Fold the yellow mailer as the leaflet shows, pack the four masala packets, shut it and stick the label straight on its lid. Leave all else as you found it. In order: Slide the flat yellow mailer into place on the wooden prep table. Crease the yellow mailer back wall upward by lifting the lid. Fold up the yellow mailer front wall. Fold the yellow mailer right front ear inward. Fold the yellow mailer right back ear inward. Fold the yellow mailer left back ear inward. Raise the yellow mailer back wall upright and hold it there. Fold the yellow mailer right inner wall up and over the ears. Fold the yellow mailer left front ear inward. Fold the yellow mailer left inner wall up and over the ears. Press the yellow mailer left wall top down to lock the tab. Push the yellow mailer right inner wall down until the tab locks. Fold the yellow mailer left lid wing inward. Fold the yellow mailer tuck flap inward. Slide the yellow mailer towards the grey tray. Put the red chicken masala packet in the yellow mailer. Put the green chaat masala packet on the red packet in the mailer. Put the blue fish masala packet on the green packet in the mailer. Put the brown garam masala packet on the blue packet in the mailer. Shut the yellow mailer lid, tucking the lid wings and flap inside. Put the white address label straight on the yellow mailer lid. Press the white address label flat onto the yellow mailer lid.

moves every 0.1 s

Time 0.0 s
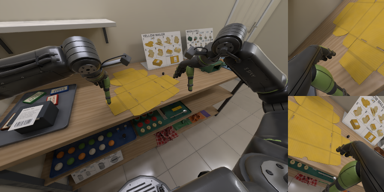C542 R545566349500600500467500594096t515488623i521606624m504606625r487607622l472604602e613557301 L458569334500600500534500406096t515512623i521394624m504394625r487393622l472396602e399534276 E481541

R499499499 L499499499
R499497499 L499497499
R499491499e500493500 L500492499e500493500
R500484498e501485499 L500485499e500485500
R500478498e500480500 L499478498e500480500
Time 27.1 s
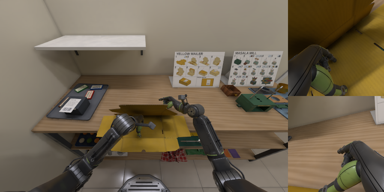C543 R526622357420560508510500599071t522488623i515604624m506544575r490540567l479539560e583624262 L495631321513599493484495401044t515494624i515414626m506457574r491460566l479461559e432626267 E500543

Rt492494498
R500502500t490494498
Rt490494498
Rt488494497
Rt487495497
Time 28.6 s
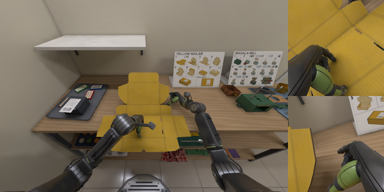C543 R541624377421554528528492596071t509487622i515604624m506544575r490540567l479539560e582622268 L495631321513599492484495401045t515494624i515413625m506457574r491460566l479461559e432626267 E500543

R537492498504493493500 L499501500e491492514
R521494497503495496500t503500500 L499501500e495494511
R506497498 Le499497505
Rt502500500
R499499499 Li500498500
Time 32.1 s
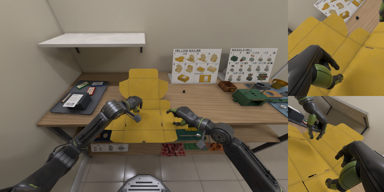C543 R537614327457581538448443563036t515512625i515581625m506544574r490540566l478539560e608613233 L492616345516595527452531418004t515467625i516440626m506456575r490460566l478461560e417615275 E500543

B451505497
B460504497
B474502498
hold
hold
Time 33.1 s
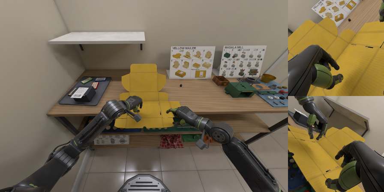C543 R537614328457581539448443563036t515512625i515581626m506544574r490540566l478539560e608614234 L492617347516595526452531418004t515467625i516440626m506456575r490460566l478461560e417615277 E500543

hold
hold
hold
R479504494497489492500 L499502508499501501500
R459510489494478485500 L498505516497502502500
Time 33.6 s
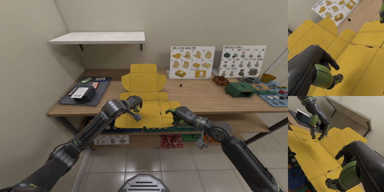C543 R536614328457582537446444563036t515512625i515581625m506544574r490540566l478539560e608613239 L492617347516595526452531418004t515467625i516440626m506456575r490460566l478461560e417615278 E500543

R453513488493474481500e491498558 L498506520496503502500
R452513487493473481500e480501561 L498506520497503502500
R452513486493473481500e470500562 L498506520497503502500
R453514486493473482500 L498506519497503502500
R459518489494474484500 L498505518497503502500
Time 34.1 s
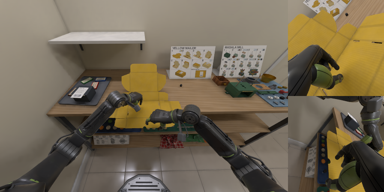C543 R510624319481598507406480527036t515512625i515581625m506544574r490540566l478539560e596613270 L491621359512597518446522419004t515467625i516440626m506456575r490460566l478461560e419610284 E500543

R468523495496477486500 L498506518497503502500
R479523503498482491500 L498505519498503502500
R489519509499488495500 L499505519498502502500
R495510514500494498500 L500505518497502502500
R500501516501500501500 L500505517497503502500
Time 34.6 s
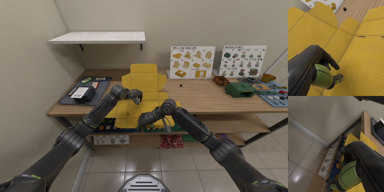C543 R501635320496600499400496499036t515512625i515581625m506544574r490540566l478539560e584611283 L490625368510599513441516421004t515467625i516440626m506456575r490460566l478461560e423605291 E500543

R507494506502509509500 L499505515498503502500
R512490494503517518500 L498506512498502502500
R516488492505520522500 L499505507
R517488496506522523500 L499505504500501501500
R515491499507522522500 L498506501
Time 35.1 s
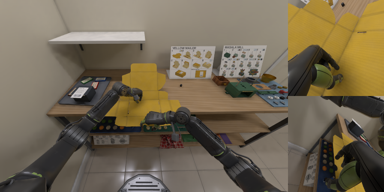C543 R505630322468594511409466524036t515512625i515581626m506544574r490540566l478539560e594616265 L488628375507599508438511423004t515467625i516440626m506456575r490460566l478461560e426602295 E500543

R514495501508522521500e507516441 L498506500500500500500
R513502503509524520500 L498506498
R512509504510524517500 L498505497
R510510508510521513500 L497505497
R507508514508516510500 L497508497
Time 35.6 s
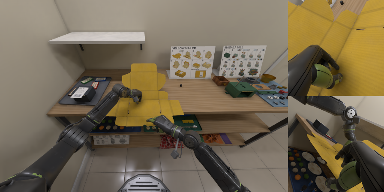C543 R510630326449575542442434547036t515512625i515581626m506544574r490540566l478539560e593624236 L488631375507599509438511423001t515464624i516440626m506456575r490460566l478461560e426603294 E500543

R503505522504509506500 L498510497t500503501
R500502525 L498512497
R499500517 L498512498t500506501
R500499507 Lt500508502
Rt498503500 Lt500510503
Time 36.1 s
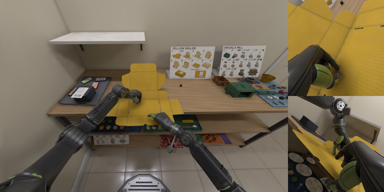C543 R511632335449570549450429549039t516509624i515581626m506544574r490540566l478539560e590625240 L487631375507599509438512423000t515461622i516440626m506456575r490460566l478461560e425604294 E500543

Rt498504500 Lt501511503
R500496501 Lt501512503
R502485501500499500500t498505500 Lt501514503
R503473502500498500500 Lt501515504
R502468508501498500500t498505500 Lt501516504
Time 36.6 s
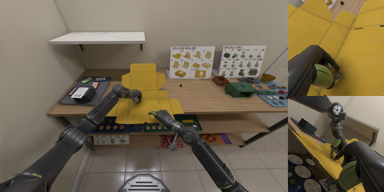C543 R512625335448570548449429548037t516510624i515581626m506544574r490540566l478539560e590625240 L487631375508599510438512423000t515461622i516440626m506456575r490460566l478461560e425604294 E500543

R501468514502499502500t498505500 Lt501517504
R500473520504499504500e497499521 L498514497t501518504
R500478525505500505500t497506500e499497523 Lt502520504
R500486530505500504500e501494526 Lt502521505
R500494533504500503500t497510499 Lt502522505
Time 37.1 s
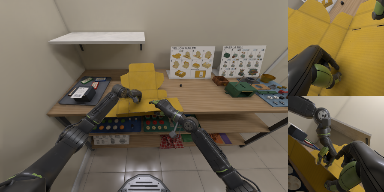C543 R512614348443563552454422543040t515507625i515581626m506544574r490540566l478539560e590624251 L487631376507599510438512423000t514462623i516440626m506456575r490460566l478461560e425604294 E500543

R498503532501500501500 Lt502523504
R497510529499500499500t497511499
R497508518499500498500 Lt503524503
R498503508 Lt504524503
hold
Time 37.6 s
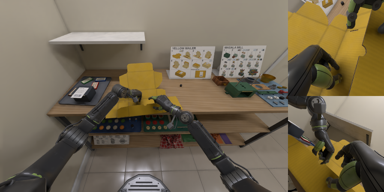C543 R512617357444564552453423544032t515515624i515581626m506544574r490540566l478539560e589622261 L487631376507599510438512423002t514465624i516440626m506456575r490460566l478461560e425604294 E500543

Lt505523503
R499500497t497503500
R499494484501500501500t497501500 Lt505523503
R500489470502500501500 Lt505523503
R500495461500499499500t499499500 Lt505523503
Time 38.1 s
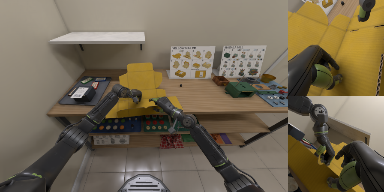C543 R512614349443563553454422543032t513516624i515581626m506544574r490540566l478539560e590623255 L487631376507599510438512423003t514466624i516440626m506456575r490460566l478461560e425603294 E500543

R502503459496499498500t500499500
R515506463490500500500t501497501e512500466 Lt506524503
R531506468485501504500t502496501e524490466
R545503471482501507500t502497500e538478467
R548500474482501509500
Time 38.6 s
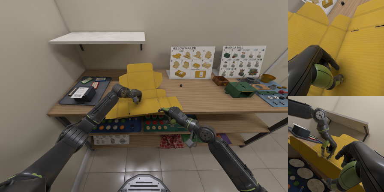C543 R527617331440571538459432561035t515512625i515581626m506544574r490540566l478539560e601619238 L487631376507599510438512423005t516468624i516440626m506456575r490460566l478461560e425603294 E500543

R530499484488501506500
hold
R499500500 Lt504521503
Lt504520503
R502502501498500501500t500506500i500494500
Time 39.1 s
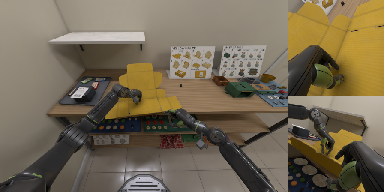C543 R532617328437571532462436566035t515512624i515581626m506544574r490540566l478539560e607614233 L487631376507599510438512423005t516468625i516440626m506456575r490460566l478461560e425603294 E500543

R517516509492503509500t500513500i500488500 Lt503519502
R532531517485506516500i500488500
R537536521482507519500t500510500i500487500
R532530522483506518500t500509500i500489500 Lt503518502
R518510528488503511500t500509500i500494500
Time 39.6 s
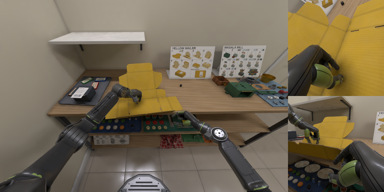C543 R547631337421558521485449585010t515528624i515563626m506544574r490540566l478539560e603617233 L487631376507599510438512423005t515468625i516440626m506456575r490460566l478461560e425603294 E500543

R504491533493499503500t500502499i500494498 Lt503517502
R495482535493496499500t502514495i503483494m500500498r500501498l501500498
R491481535490494499500t501503499i501495499m500500499r500500499l501500500 Lt503517502
R483482531488492499500t501514496i502489496m500500498r500500498l500500498 Lt503516502
R475484526488491499500t502521492i503484492m500500497r500500497l500500497
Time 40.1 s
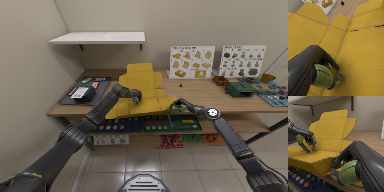C543 R544623353420560505477463590000t516538622i517551622m506544573r490540565l479539559e605612257 L487631376507599510438512423005t515468625i516440626m506456575r490460566l478461560e425603294 E500543

R468487518490493498500t502523490i504481490 Lt502515502
R465491510493495498500t501514495i502488495m500500497r500500497l501501497
R465495501t499492503i498512504m500500502r500500502l500500502 Lt502514502
R469498495499499500500t500491503r500501503
R480500495t500492502l500500503
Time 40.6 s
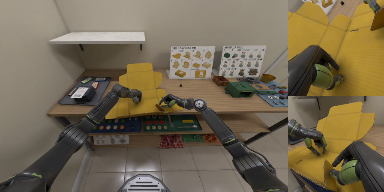C543 R527620356422562491469474591000t514536623i516557625m506544572r490540564l479540558e600610270 L487631375507599509438512423005t516468624i516440626m506456575r490460566l478461560e425603294 E500543

Rt501495501m500500502r500500502l500500502 Lt502513502
hold
hold
Lt502513502
Lt502512503
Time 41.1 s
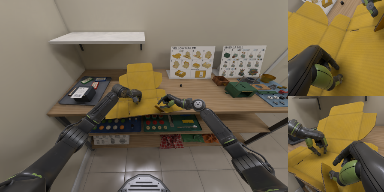C543 R525620356422562491469474591005t515532624i516561626m506544574r490540566l478539559e599610271 L487631375507599509438512423004t515467624i516440626m506456575r490460566l478461560e425603294 E500543

R508493499499500499500t501488500i500512500
R527480500498500499500t501473499i499524500
R538472510495501498500t501469499 Lt501512503
R534476530488502496500t500482499 Lt501512502
R523484546486502492500t499498500
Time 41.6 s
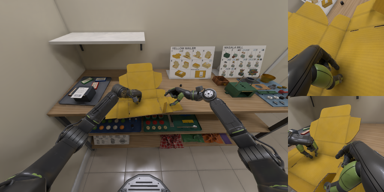C543 R540611365425564485470487594046t516503624i515585626m506544574r490540566l478539559e603602276 L487631376507599509438512423004t515467624i516440626m506456575r490460566l478461560e425604294 E500543

R515492551492501487500t499505501
R511499548501500481500 Lt502511502
R508506543511499476500t500503500
R506510539518497473500
R505513539520496471500i500499500
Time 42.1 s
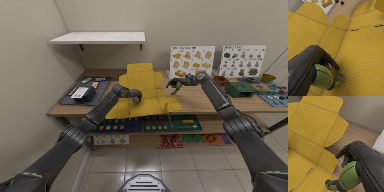C543 R547613387451587492464489593040t515509624i515585626m506544574r490540566l478539559e593587297 L487631375507599509438512423004t515467624i516440626m506456575r490460566l478461560e425603294 E500543

R505514537520497472500 Lt502510503
R504515534518497474500
R503517526515498479500
R501520516510499488500
R500524506505499494500 Lt501510502
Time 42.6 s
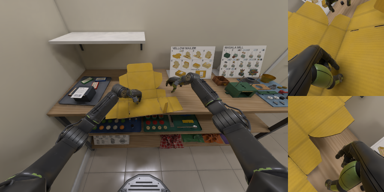C543 R550623404488598517453479586040t515509624i515584626m506544574r490540566l478539559e584584303 L487631375507599509438512423003t516466624i516440626m506456575r490460566l478461560e425603294 E500543

R500524501
R500519499
R499509499
hold
Lt501510502
hold
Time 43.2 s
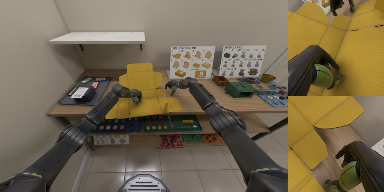C543 R550630404490598518453479586040t515509624i515584626m506544574r490540566l478539559e582587303 L487631375507599509438512423003t515466624i516440626m506456575r490460566l478461560e425603294 E500543

hold
R500501500
hold
R499501500
R499501497 Lt500510502
R499501492
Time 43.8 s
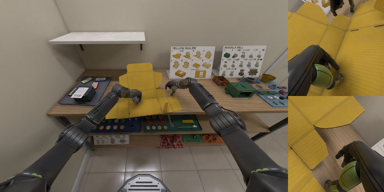C543 R550630404490598518453479586039t515510624i515584626m506544574r490540566l478539559e582588302 L487631375507599509438512423003t515466624i516440626m506456575r490460566l478461560e425603294 E500543

R500502487
R501502485
R501503485t501497501
R500503484t502494501
R499504484t503492501
